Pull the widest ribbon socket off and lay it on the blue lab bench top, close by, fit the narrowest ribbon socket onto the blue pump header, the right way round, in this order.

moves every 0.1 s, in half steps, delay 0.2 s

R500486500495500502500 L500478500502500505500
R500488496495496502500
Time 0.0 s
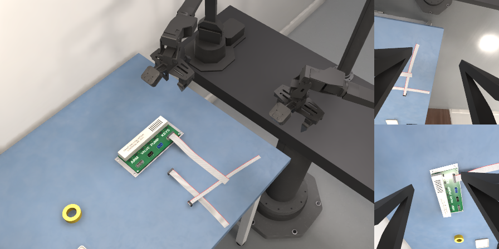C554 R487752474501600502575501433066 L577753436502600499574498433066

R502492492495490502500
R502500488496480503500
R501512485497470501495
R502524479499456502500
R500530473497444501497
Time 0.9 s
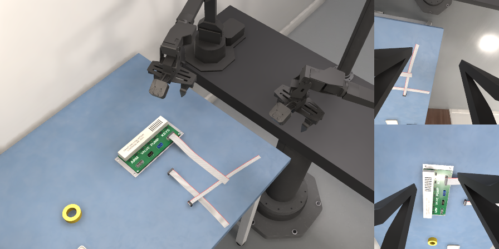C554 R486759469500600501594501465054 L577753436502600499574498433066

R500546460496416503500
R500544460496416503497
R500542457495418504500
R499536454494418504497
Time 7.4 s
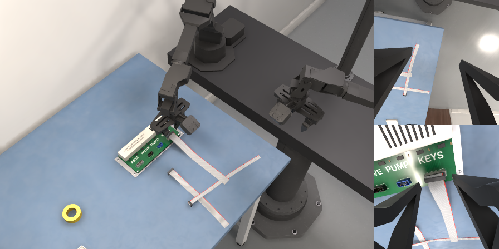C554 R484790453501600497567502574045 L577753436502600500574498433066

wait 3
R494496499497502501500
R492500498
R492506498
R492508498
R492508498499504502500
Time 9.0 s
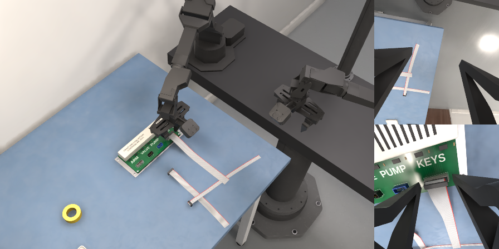C554 R483794453500600497567502574039 L577753436502600500574498433066

hold
R494484495495502502500
R493462487489500503500
R493436478484500505500
R491420473478500507500
R491410469476500508500
R488398467473500509500
R487390464470500509500
R486382461
R485378459468500510500
R485376459
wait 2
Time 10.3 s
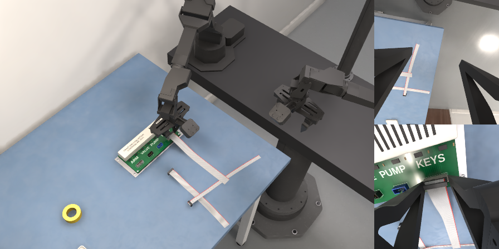C554 R483794453501600498567501574033 L577753436502600500574498433066

R487394464473500509500
R491412470478500507500
R493430478484500505500
R495446484487500504500
R495450484487500503500
R495450484487500503510
R495450484487500503506
R496452487489500503500
hold
R495460488
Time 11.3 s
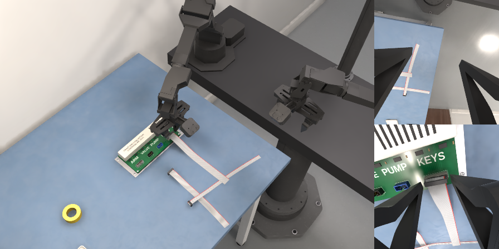C554 R483793453501600497567502574039 L577753436502600500574498433066

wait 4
R496460487489500503461
hold
hold
hold
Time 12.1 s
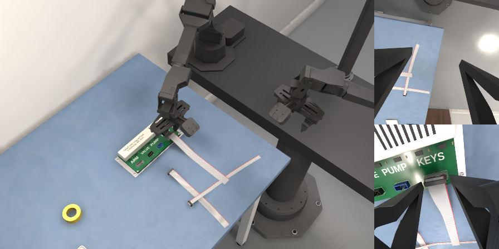C554 R483793453500600497567502574029 L577753436502600500574498433066

R494454486489500503500
R494442481484500505500
R493428478481500506500
R490416475478500507500
R491406470476500508500
R490396468473500509500
R489388465470500509500
R487390464470500509500
R491426478
R494448486487500504500
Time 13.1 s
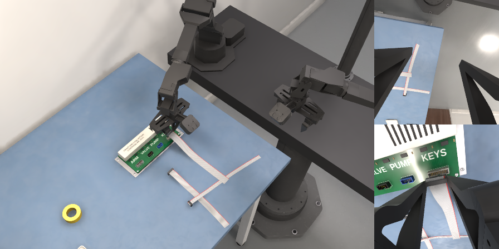C554 R483786451499600492567507574029 L577753436502600500574498433066

hold
hold
hold
R503462499492500503500
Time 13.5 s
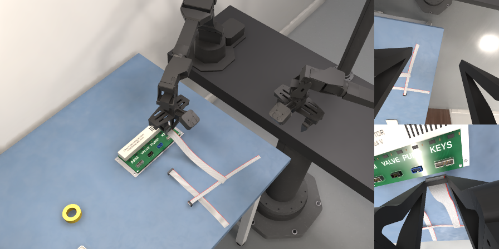C554 R482782449498599488567511573029 L577753436502600500574498433066

R512466511
R525470531497500501500
R537474546500500500500
R548476563501500498500
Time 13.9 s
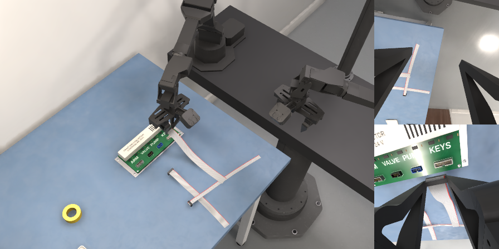C554 R483782451498599488567510573029 L577753436502600500574498433066

R557480577503498499500
R558490579503500499500
R555502573503500499500
R545516561
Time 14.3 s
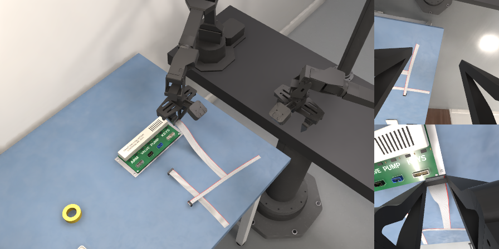C554 R490782461499600492567506574029 L577753436502600500574498433066

R536530548498498499500
R526544533500498500500
R517554520500500500500
R512546511500500500500
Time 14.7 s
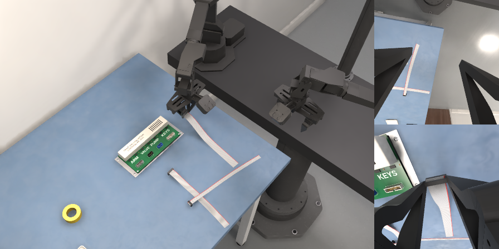C554 R497789472500600496567502574029 L577753436502600500574498433066

R509540505
R506524501
R505512498
hold
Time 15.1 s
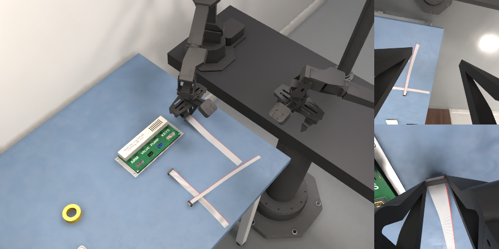C554 R498797474501600497567502574029 L577753436502600500574498433066

R504502497
hold
hold
R499486493496500500500
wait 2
